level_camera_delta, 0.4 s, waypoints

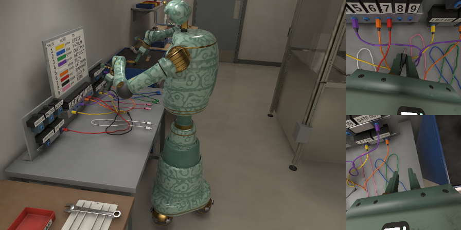R -242 572 1926, -49 87 7, 13 -1 99, 26. L -389 665 1568, -41 89 17, 39 1 92, 16. Base. Camera 827, 2 47 88, 100 -5 0

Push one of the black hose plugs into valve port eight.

R500500499499500500500 L425547519502470507485 B500500500
